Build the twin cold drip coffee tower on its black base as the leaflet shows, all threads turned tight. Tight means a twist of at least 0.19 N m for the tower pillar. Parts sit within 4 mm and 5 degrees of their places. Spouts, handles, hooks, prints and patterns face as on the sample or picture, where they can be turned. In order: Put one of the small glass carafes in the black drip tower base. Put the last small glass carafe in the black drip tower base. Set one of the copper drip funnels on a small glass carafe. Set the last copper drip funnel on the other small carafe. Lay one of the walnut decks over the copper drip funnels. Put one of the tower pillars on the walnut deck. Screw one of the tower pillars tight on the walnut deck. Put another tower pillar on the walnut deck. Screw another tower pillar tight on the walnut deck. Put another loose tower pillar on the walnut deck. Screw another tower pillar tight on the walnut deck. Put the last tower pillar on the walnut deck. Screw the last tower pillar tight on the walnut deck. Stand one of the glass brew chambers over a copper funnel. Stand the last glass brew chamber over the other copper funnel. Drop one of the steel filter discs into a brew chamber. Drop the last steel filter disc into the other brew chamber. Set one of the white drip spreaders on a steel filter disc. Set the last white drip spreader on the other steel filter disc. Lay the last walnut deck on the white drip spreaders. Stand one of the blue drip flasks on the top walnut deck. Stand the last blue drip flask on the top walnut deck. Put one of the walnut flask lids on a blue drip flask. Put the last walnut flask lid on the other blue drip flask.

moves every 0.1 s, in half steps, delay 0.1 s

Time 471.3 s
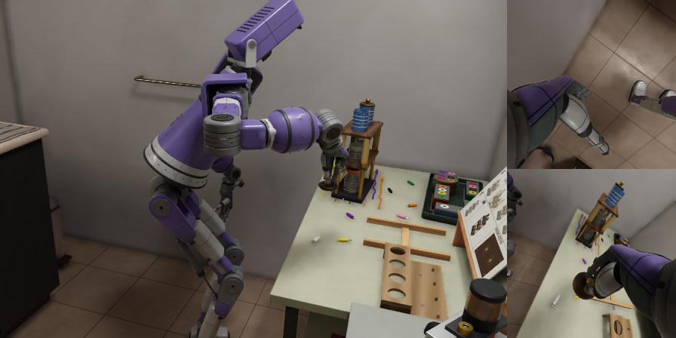C521 R567635578500600499551500586008t515536624i524561625m505557625r490543556e488590527 L472760744449560438471420447096t515512623i521394624m504394625r487393622e453653733

R542452594
R540452593
R540450593i498490496
R540450595e599474529
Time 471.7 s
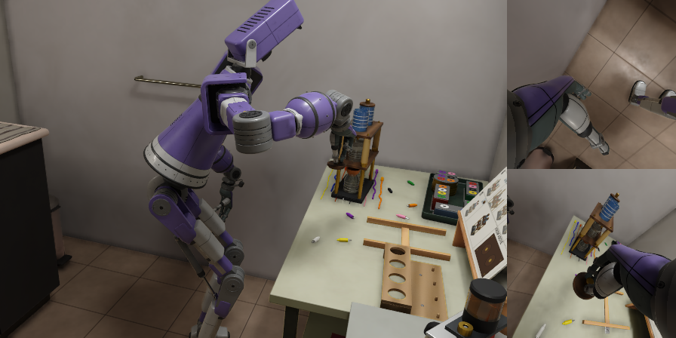C521 R574627595500600500551500586008t515536624i524561625m505557625r490543556e506588529 L472760744449560438471420447096t515512623i521394624m504394625r487393622e453653733

R540450595e597466538 Le502498499
R540452593e591464546
R540450595e591464554
R539452591e585462562
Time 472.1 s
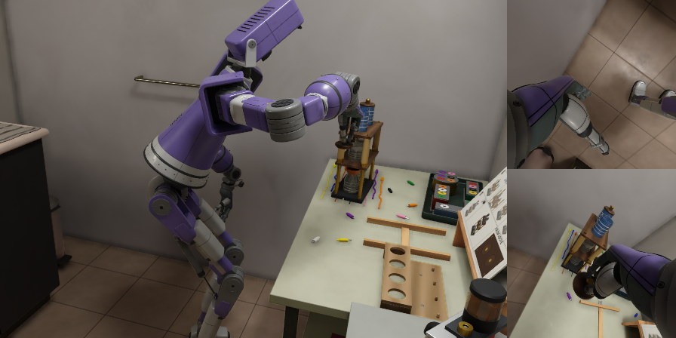C521 R584615617500600500551500586007t515536624i524560625m505557625r490543556e527581537 L472760744449559438471420447096t515512623i521394624m504394625r487393622e454653733

R541450592
R541452592
R540450593
R540452593
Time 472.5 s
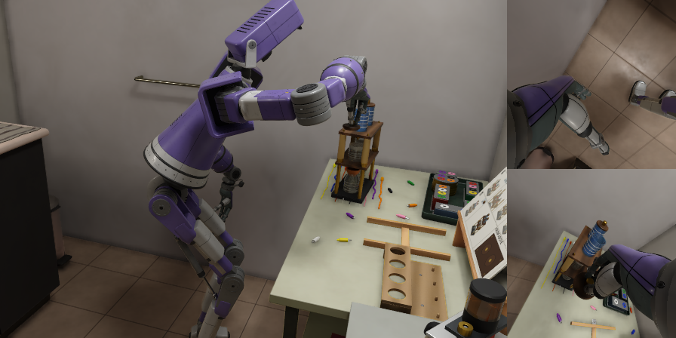C521 R592605637500600500551500586007t515536624i524560625m505557625r490543556e544574550 L472760745449560438471420447096t515512623i521394624m504394625r487393622e453653733

R540452593e552460585
R540450595
R540450593
R538456589500498500500
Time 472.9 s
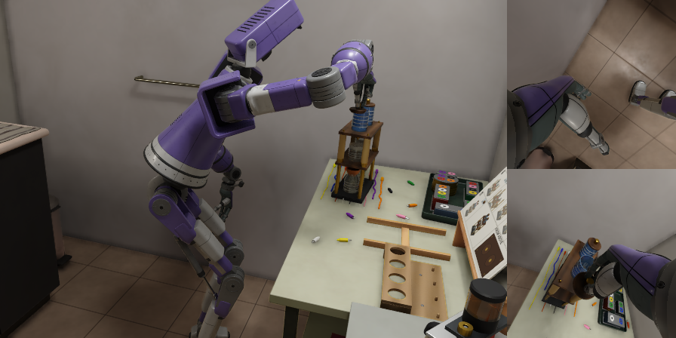C521 R601595656500600500551501586007t515536624i524560625m505557625r490543556e555566568 L472760745449560438471420447096t515512623i521394624m504394625r487393622e454653733

R533478576
R524506558
R513520534e507500527
R505522511e501502504
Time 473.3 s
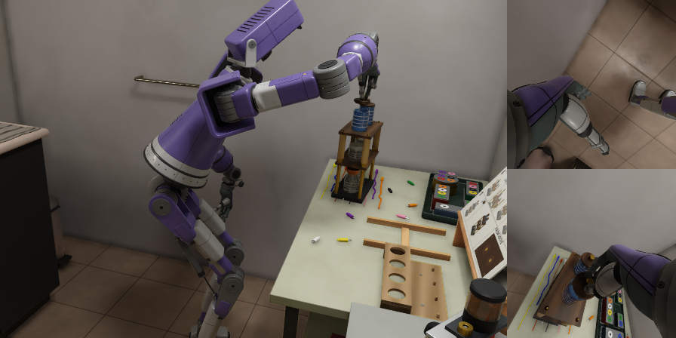C521 R606591670499600499550501586007t515536624i524560625m505557625r490543556e561563586 L472760745449560438471420447096t515512623i521394624m504394625r487393622e454653733

R500514500
hold
hold
hold
Ri497489496
